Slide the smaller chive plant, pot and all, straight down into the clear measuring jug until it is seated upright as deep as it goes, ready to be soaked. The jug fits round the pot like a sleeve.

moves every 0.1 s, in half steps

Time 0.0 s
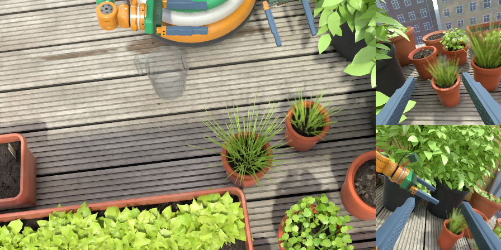C568 R495760418600508501503472404080e427753468 L552782415527530409404513475080e539747517

hold
R493500495499498504500 L481494495495502505500
R482502485500494512500 L454486486488504512500
R472506475501490518500 L436476470480506519500
R465508467502490521500 L435468456475506524500e456516476
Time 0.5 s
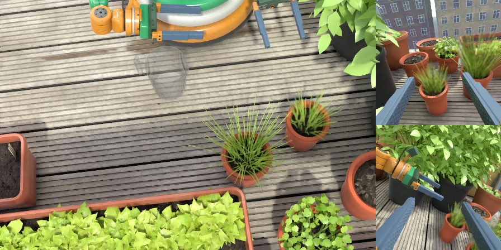C568 R491761414598517506510473404080e424751463 L542779410522523405403501477080e532748516

R464508465502490523500 L445464446473508526500
R465506467500490522500 L462462436473508526500
R470504472500490520500 L481464436476508522500
R474504477501492516500 L494466440480506519500
R482502485500494510500 L501476460487504514500
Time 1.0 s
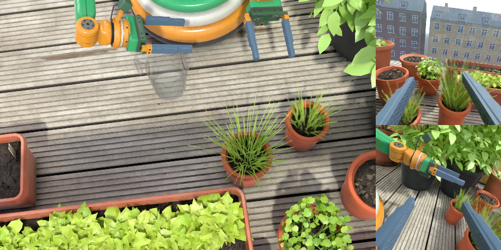C568 R483762407593533514523478405080e421744450 L535770395514507401404478485080e533753504

L503488482
R498500500500500502500
hold
hold
hold
R502502500 L500502500
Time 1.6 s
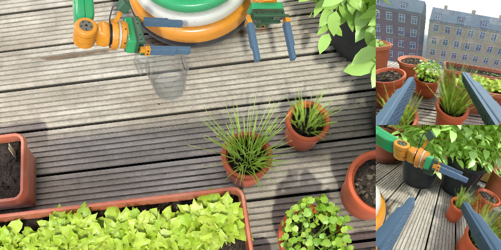C568 R482762407593535515524478405080e421743448 L535769394513507401404476485080e534754502

R502508500e500510500 L500510500e504508499
R500522500e500524500 L500522500e504522499
R500536502e500538500 L500538502e502538500
R500548500e502544500 L502550502e506544499
R500556500e502546500 L502556502e511546496
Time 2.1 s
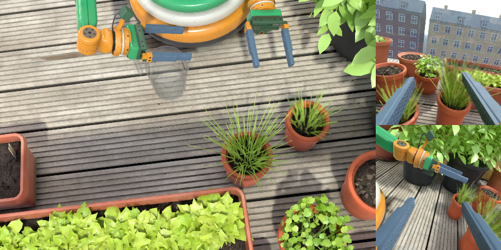C568 R482771406593534515523478405080e421750448 L536778394513507401404476486080e535761502

R500550500e500544500 L500548500e507544497
R500546502e500544502 L500546500e500544498
R500542502e500544502 L500544500e498544500
R500542500e500544500 L500544500e500544500
R500542500e500544500 L500542500e498544500
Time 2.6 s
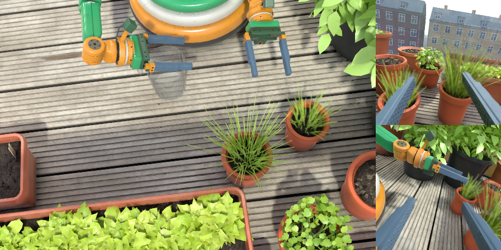C568 R482783407593534515523478405080e422762448 L535790394513506401404476486080e536772502

R500542500e500544500 L500542500e498544500
R500542500e500544500 L500542502e500542500
R500538500e498544500 L500538502e493544503
R500524500e498536500 L500524500e487538506
Le489520502
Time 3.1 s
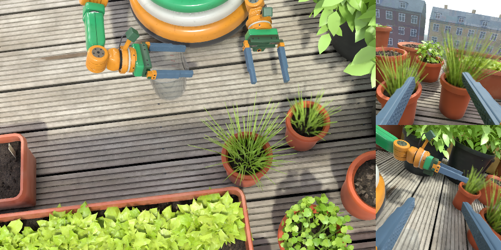C568 R482792406593535515523478405080e421773448 L535799394513507401404476486080e535783502

hold
hold
hold
hold
L500526502509502504500
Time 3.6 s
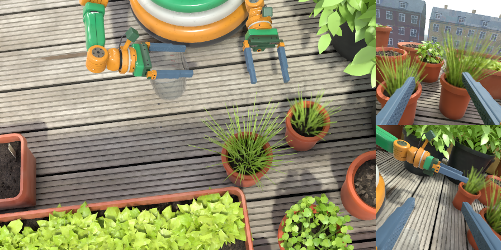C568 R482792406593535515523478405080e421773448 L535799394513507401404476485080e534784502

L495548505519504509500
L489558506521508518500
L485554505518510525487
L486544502511512530500
L486526500502512533487
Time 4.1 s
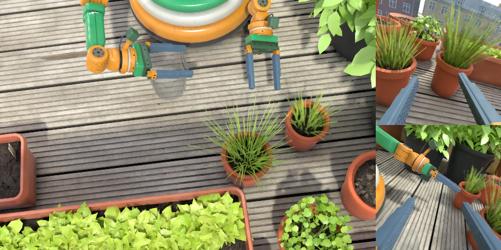C568 R482792406593535515523478405080e421773448 L532812394502522403409459489059e537784502

L489514496498510534500
L491510494496508534500
L494506497496504522500
L498502500
L500502500499500504492e507500497
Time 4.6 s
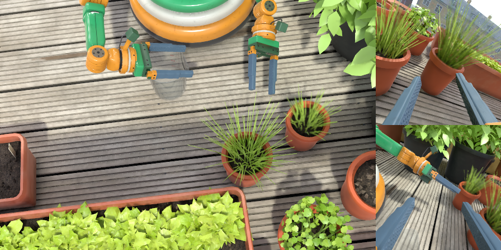C568 R482792406593535515523478405080e421773448 L531814393493520402419442494051e533784500

L503506496499500518500e506500491
L505510493499498526500
L503508494498498520500
Le507502497
L502502500499500504492
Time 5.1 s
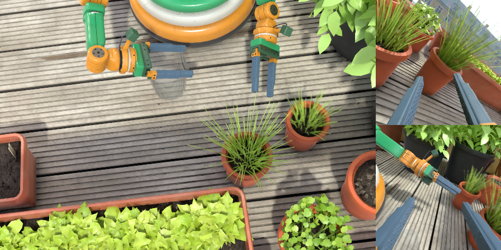C568 R482792406593535515523478405080e421773448 L531815392491518402428431494043e534785498

L509510497501498516500
L515514495501494531493
L523518494500492536500
L529518497500490536494
L533516500500488535500
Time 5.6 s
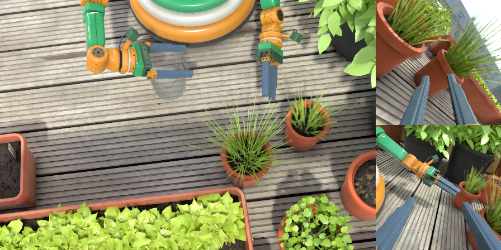C568 R482792406593535515523478405080e421773448 L536819391492515402450414491030e535785495

L536514502500486535500
L540512505498484534500
L545512510498482534500
L550508515496482532500
L552506515496482532500
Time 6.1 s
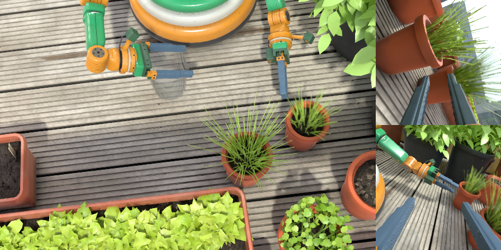C568 R482792406593535515523478405080e421773448 L548822393502513401479403487030e536785493

L554504518495484530500e500500498
L551504519495484526500e496500497
L546502518494486521500e494500499
L534500514495488515500e494500497
L519500507499494508500e496500499
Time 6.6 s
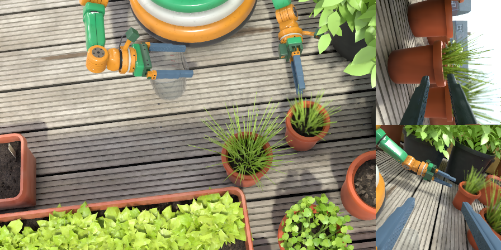C568 R482792406593535515523478405080e421773448 L559823398511510401500401490030e535785493

L506500503
L500500500500500500500
hold
L501500496
L501502482
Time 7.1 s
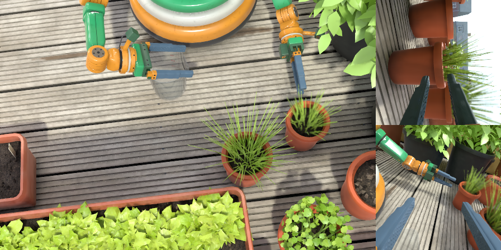C568 R482792406593535515523478405080e421773448 L560823397511510401501401490030e535785493

L503506470500498502500
L504506464e494500452
L504504464500500500494e494498452
L501504470500500500500
L502504478
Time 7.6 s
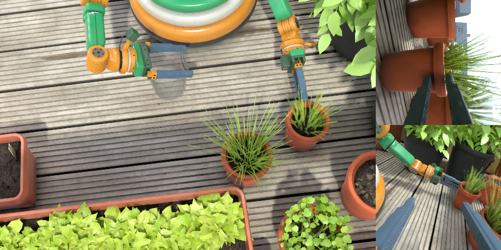C568 R482792406593535515523478405080e421773448 L560824388512510401501400490024e535785482

hold
hold
L500500500
L500500500500500500494
hold
hold
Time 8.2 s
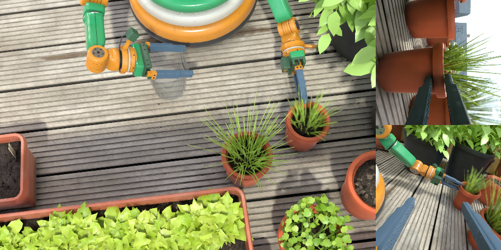C568 R482792406593535515523478405080e421773448 L560824387512509401501400491019e535785480

hold
L500504500502500500481
L500502500
hold
hold
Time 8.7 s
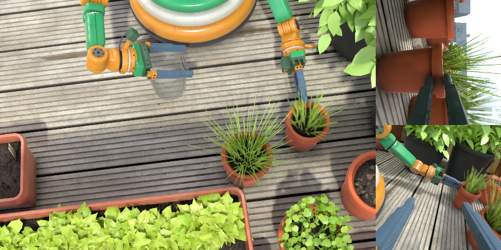C568 R482792406593535515523478405080e421773448 L560824387512509401501400491017e535785480

L488496510498504500500
L472492519496508499500
R500500502 L455490527492516499500
L442490530490524498500
L429494532490532498500
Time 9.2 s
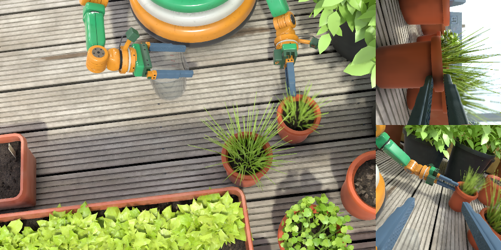C568 R482792407593535515523478405080e421773448 L550823393499504400501400496017e533785486

L417494530490538500500
L412494527492540501500
L410492525494540499500
L408492524496540499500
L407492522496540501500
